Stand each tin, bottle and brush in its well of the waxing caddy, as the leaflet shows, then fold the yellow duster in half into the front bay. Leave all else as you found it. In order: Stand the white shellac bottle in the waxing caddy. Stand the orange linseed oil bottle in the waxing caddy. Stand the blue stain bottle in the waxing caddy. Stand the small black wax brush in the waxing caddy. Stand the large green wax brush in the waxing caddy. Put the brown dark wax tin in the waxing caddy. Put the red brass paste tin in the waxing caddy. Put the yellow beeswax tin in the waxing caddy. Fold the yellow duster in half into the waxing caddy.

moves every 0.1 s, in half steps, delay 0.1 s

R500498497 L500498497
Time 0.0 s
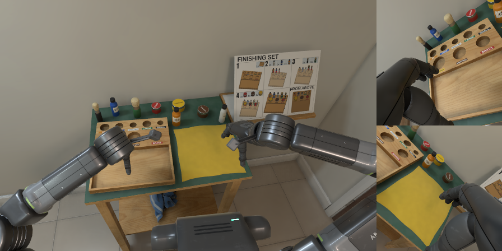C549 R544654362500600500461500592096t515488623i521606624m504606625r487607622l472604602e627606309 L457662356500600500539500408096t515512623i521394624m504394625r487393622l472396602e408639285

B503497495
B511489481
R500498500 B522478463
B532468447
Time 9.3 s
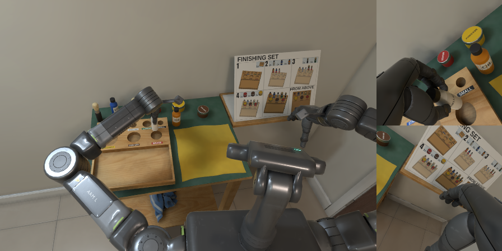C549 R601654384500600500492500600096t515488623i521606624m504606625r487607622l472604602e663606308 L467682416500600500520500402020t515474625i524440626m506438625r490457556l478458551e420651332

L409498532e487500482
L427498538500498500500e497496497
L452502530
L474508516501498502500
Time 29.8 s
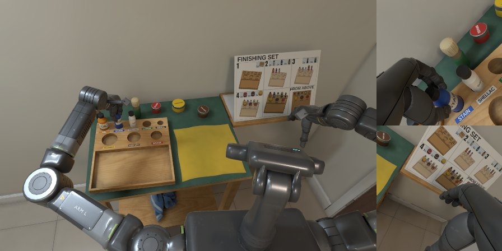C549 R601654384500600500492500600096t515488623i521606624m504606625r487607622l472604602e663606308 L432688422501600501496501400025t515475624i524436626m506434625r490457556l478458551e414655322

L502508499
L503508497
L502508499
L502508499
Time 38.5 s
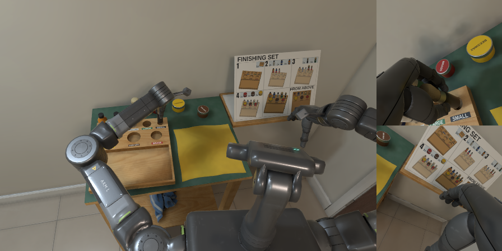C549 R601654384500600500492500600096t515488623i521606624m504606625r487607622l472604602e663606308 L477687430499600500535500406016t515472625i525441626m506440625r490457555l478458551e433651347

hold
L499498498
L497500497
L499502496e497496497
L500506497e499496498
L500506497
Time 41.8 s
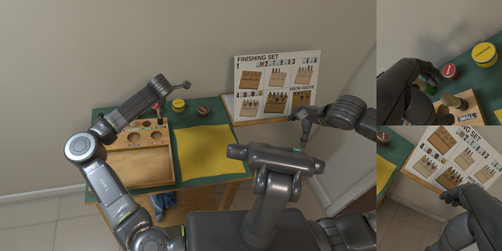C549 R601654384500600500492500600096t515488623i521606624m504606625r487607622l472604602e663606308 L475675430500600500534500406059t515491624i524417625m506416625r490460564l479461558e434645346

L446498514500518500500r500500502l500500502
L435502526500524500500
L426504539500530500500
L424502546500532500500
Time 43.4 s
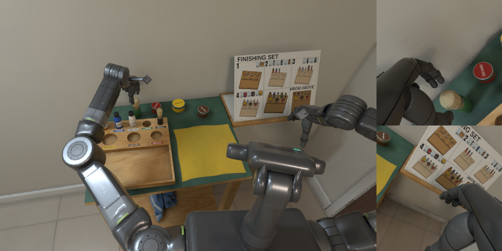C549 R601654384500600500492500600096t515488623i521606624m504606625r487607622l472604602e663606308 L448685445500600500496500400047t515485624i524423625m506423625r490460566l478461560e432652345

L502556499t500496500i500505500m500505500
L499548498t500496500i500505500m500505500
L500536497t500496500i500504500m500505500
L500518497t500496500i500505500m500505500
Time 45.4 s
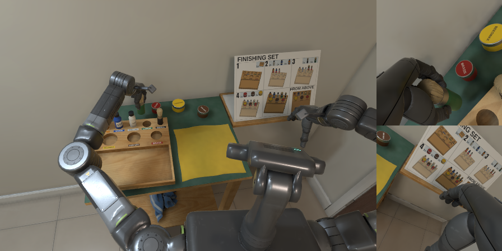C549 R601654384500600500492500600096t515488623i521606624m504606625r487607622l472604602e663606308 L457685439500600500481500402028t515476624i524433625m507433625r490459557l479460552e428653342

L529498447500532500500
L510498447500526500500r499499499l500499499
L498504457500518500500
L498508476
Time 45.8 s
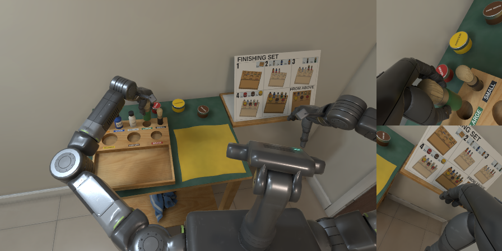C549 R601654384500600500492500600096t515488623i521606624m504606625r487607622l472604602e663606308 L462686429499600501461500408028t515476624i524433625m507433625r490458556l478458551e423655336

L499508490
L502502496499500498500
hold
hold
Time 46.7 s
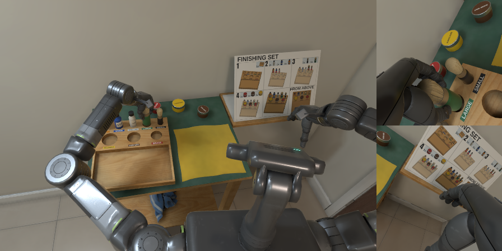C549 R601654384500600500492500600096t515488623i521606624m504606625r487607622l472604602e663606308 L462688426501600500459501409028t515476624i524433625m507433625r489457556l478458551e422657334

L502508499
L502508499
L500510497t503480495i498510497r500499500
L500510497
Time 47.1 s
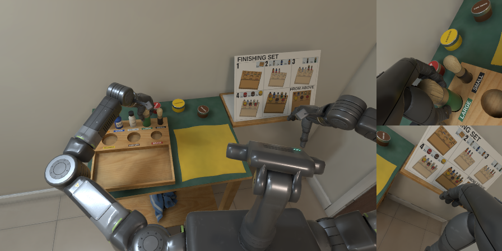C549 R601654384500600500492500600096t515488623i521606624m504606625r487607622l472604602e663606308 L462690427501600500459501409028t515476624i524433625m507433625r489457556l478458551e422658334

L500508497
L499508498
L499508498
L502508499
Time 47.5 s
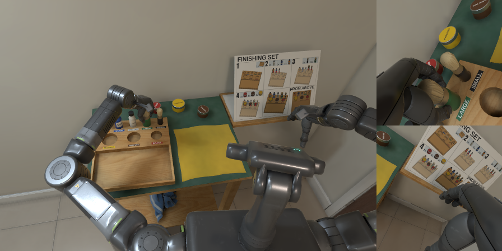C549 R601654384500600500492500600096t515488623i521606624m504606625r487607622l472604602e663606308 L462693426501600500459501409028t516476624i524433625m507433625r490457556l478458551e422659334

L502508499
L500508497
L499504498
hold
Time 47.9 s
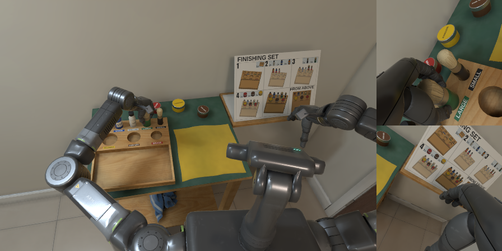C549 R601654384500600500492500600096t515488623i521606624m504606625r487607622l472604602e663606308 L462694426502600500459501409028t516476624i524433625m507433625r490457556l478458551e422659334

hold
Lt500485496i499507498m499507498
Lt500495499i500503499m500502499
L500500497t500501500i500499500m500499500
L500498497t500501500i500499500
L500496497t500502500i500498500m500498500
L499492498t500502500i500498500m500498500
L500482497t500505500i500494500m500493500r500501501l500501501
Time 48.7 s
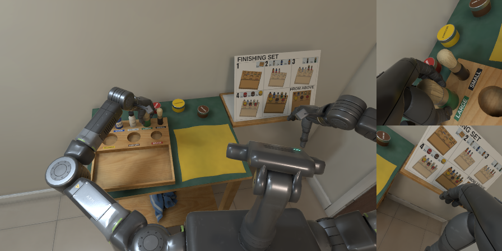C549 R601654385500600500492500600096t515488623i521606624m504606625r487607622l472604602e663606308 L462694427501600500459500409034t516479624i524430625m506430625r490457556l478458551e422659334

L500468497t500510500i500489500m500488500r500500503e500482500
L502446499t500514500i500485500m500485500r500501505l501502505
L500424500t499513500i500485500m500486500r501503505l501501503
L504420499r500502505l501501505
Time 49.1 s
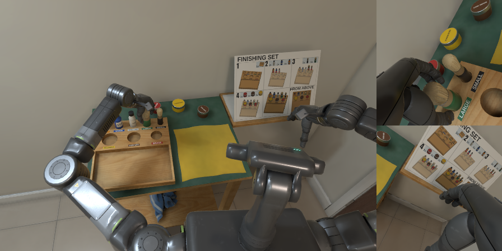C549 R601654384500600500492500600096t515488623i521606624m504606625r487607622l472604602e663606308 L462686427501600500459501409059t516491624i524417625m506416625r490458560l478460554e422655335

L509430498r500501505l501501504
L525456502t500501500l500501504
L548482507l500500502
L576500512e529490531
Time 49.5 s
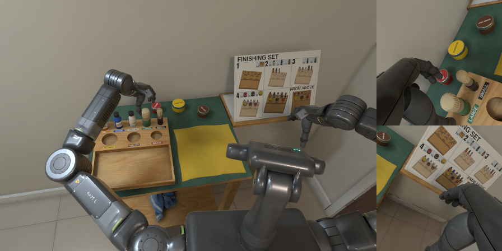C549 R601654384500600500492500600096t515488623i521606624m504606625r487607622l472604602e663606308 L465675427502600500459501409072t515497624i524410625m506410625r490460566l478461559e425651339

L595506514
L604508515501500502500
L607510515
L605510516
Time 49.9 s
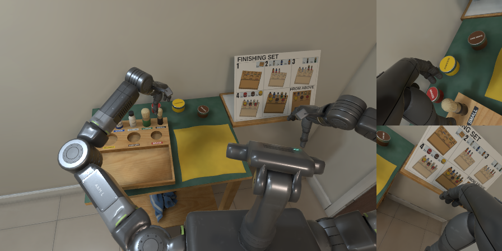C549 R601654384500600500492500600096t515488623i521606624m504606625r487607622l472604602e663606308 L484677431501600500459500409072t515497624i524410625m506410625r490460566l478461559e434650347

L605510516e561492545
L604510518501500502500
L602508522
L595514535
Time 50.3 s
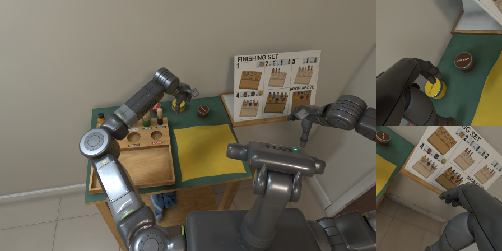C549 R601654384500600500492500600096t515488623i521606624m504606625r487607622l472604602e663606308 L506679435500600500459500409072t515497624i524410625m506410625r490460566l478461559e448649357

L584520550500500500500
L568526563
L550528563
L530538545
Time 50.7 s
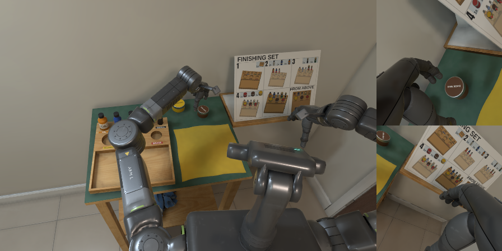C549 R601654385500600500492500600096t515488623i521606624m504606625r487607622l472604602e663606308 L522684447500600499459499409072t515497624i524410625m506410625r490460566l478461559e467650365

L513544525
L499542508e508516504
L497530500
L497514497
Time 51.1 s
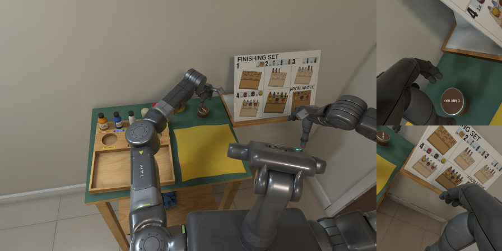C549 R601654384500600500492500600096t515488623i521606624m504606625r487607622l472604602e663606307 L525693452500600500459500409072t515497624i524410625m506410625r490460566l478461559e470654366

hold
hold
L497498500
hold
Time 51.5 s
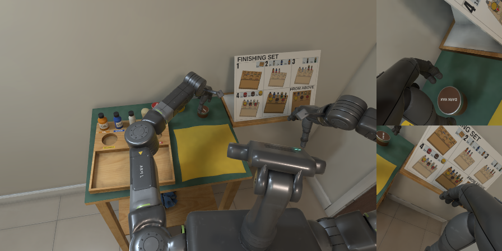C549 R601654384500600500492500600096t515488623i521606624m504606625r487607622l472604602e663606307 L526694452500600500459500409072t515497624i524410625m506410625r490460566l478461559e470654366

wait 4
L497498497
hold
hold
L497496497
hold
L497504497t500495500i500505500m500505500
L500516497
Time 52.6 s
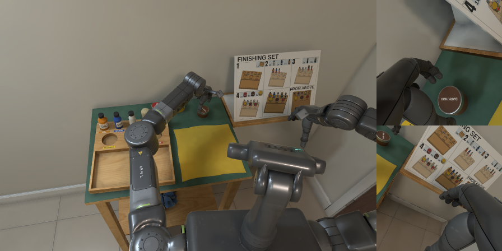C549 R601654384500600500492500600096t515488623i521606624m504606625r487607622l472604602e663606307 L525694452500600500459500409069t515496624i524411625m506411625r490460566l478461559e470654366

L500528497t500495500i500505500m500505500
L500530497t500496500i500505500m500505500
L497522497t500496500i500505500m500505500
Lt500496500i500505500m500505500
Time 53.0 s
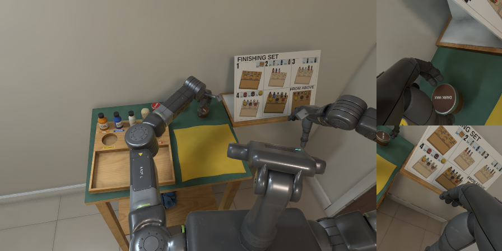C549 R601654385500600500492500600096t515488623i521606624m504606625r487607622l472604602e663606308 L526700452500600500459500409056t515490624i524418625m506418625r490460566l478461559e470657366

Lt500496500i500505500m500505500
L499498498t500496500i500505500m500505500
Lt500496500i500505500m500505500
Lt500499500i499500500m500501500
Lt500492499i499503500m500503499r500500499
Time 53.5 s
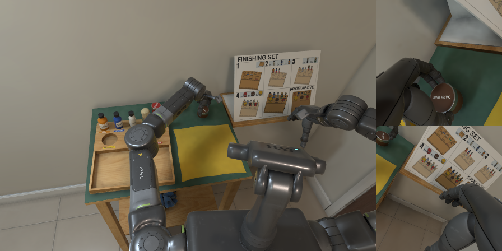C549 R601654384500600500492500600096t515488623i521606624m504606625r487607622l472604602e663606307 L525700452500600500459500409049t515487625i524423625m506423626r490460566l478461559e470658366

Lt501483498i499506499m500506498r500500497l501500497
Lt501479496i499510498m500509497
Lr500500497
Lt501479496i499511498m500511497r500500497l501500498
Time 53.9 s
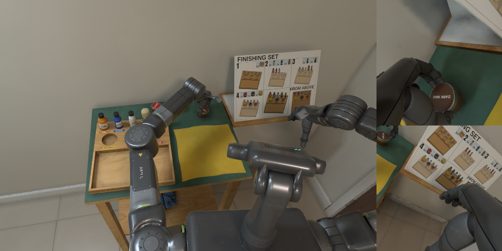C549 R601654384500600500492500600096t515488623i521606624m504606625r487607622l472604602e663606308 L525700452500600500459500409046t515485624i524424625m506423625r490460563l479461556e470658366

L499490498l501500498
L497478497r500500497l500500498
L496458495l500500498
L489438491r500499497l500500498
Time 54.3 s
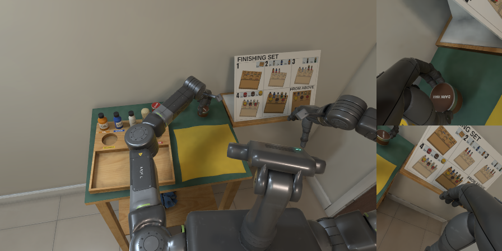C549 R601654385500600500492500600096t515488623i521606624m504606625r487607622l472604602e663606307 L525697452500600500459500409046t515485624i524424625m506424625r490460559l479461554e470656366

L475432477
L454440458r500499498l500499498
L434460443e410482471
L421480433
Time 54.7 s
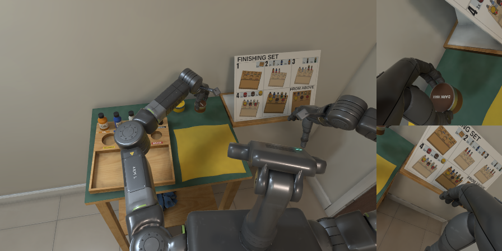C549 R601654384500600500492500600096t515488623i521606624m504606625r487607622l472604602e663606307 L518685444500600501459501409046t515485624i524424625m506424625r490459557l479460552e458651362

L414494426r499499499l500499499
L416496424
L416496424
L417498426
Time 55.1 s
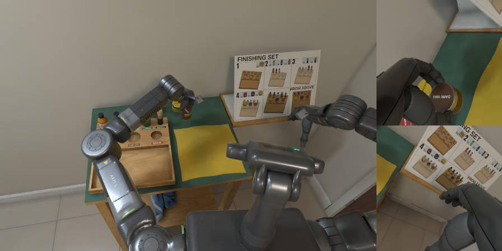C549 R601654384500600500492500600096t515488623i521606624m504606625r487607622l472604602e663606307 L499684427500600501459501409046t515485624i524424625m506424625r490458556l478459551e438652351

L416500424e420502429
L416500424
L414498426
L414498426
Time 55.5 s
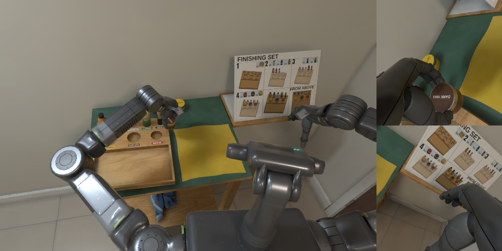C549 R601654384500600500492500600096t515488623i521606624m504606625r487607622l472604602e663606308 L484685414500600501459501409046t515485624i524424625m506424625r490458556l478459551e422653335

L412498430
L412498435
L410498461
L405498499
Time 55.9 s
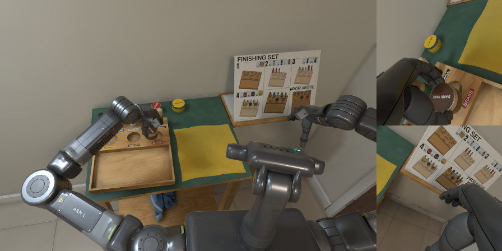C549 R601654384500600500492500600096t515488623i521606624m504606625r487607622l472604602e663606308 L466685401500600501459500409046t515485624i524424625m506424625r490458556l478459551e412655317

L415504527e493498482
L436516533
L460524523
L482528510
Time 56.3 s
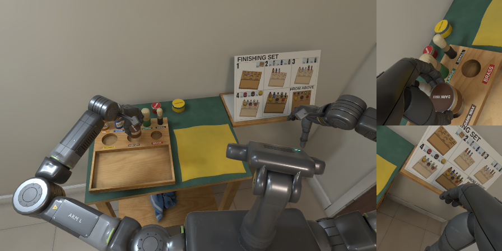C549 R601654385500600500492500600096t515488623i521606624m504606625r487607622l472604602e663606308 L452688407500600500459500409046t515485624i524424625m506424625r490458556l478459551e411656315

L496522501
hold
Lt503479497m499511498r500499500l500499500
hold
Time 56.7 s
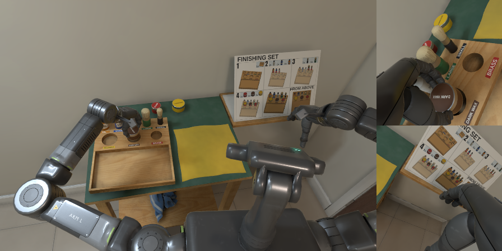C549 R601654384500600500492500600096t515488623i521606624m504606625r487607622l472604602e663606308 L451691407500600500459500409046t515485624i524424625m506424625r490458556l478459551e411657315

hold
hold
hold
L504496499t500479496
hold
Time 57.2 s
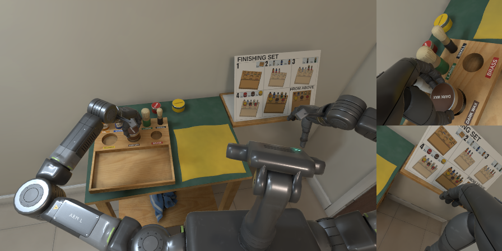C549 R601654384500600500492500600096t515488623i521606624m504606625r487607622l472604602e663606308 L451691407500600500459500409046t516485625i524424625m506424625r490457556l478458551e411657315

hold
hold
L500498497
L500502497501500502500
L497506497
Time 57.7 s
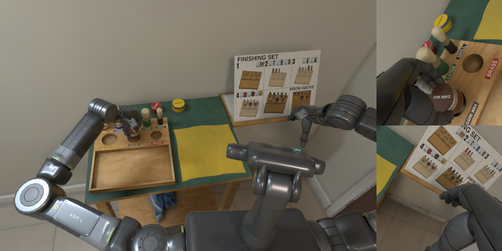C549 R601654384500600500492500600096t515488623i521606624m504606625r487607622l472604602e663606308 L451691407500600500459500409046t516485625i524424625m506424626r490457556l478458551e411657315

L497508497
L500508497
L502508499
L502508499
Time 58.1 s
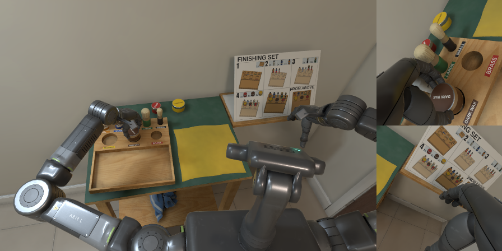C549 R601654384500600500492500600096t515488623i521606624m504606625r487607622l472604602e663606308 L451693407499600500459500409046t516485625i524424625m506424626r490457556l478458551e411657314

L500508497t499479496
L500508497
L500508497
L502508499
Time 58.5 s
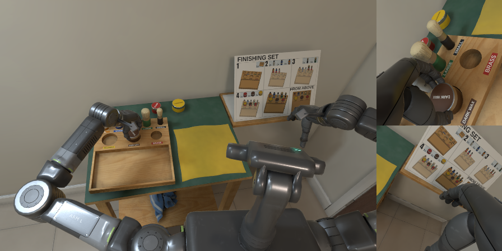C549 R601654384500600500492500600096t515488623i521606624m504606625r487607622l472604602e663606308 L451696407499600500459500409046t514485624i524424625m506424626r490457556l478458551e411658314

L502508499
L502508499
L500508497
L500508497
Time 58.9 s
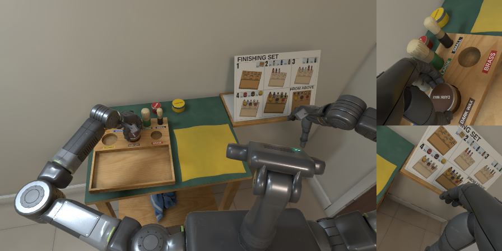C549 R601654384500600500492500600096t515488623i521606624m504606625r487607622l472604602e663606308 L451698407499600500459500409046t514485624i524424625m506424626r490457556l478458551e411659314

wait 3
Lt502484498i499508499m500508498
Lt500495500i500503500m500503500
L500502497t500501500i500499500m500499500
L500500497t500501500i500499500m500499500
L500498497t500501500i500498500m500498500
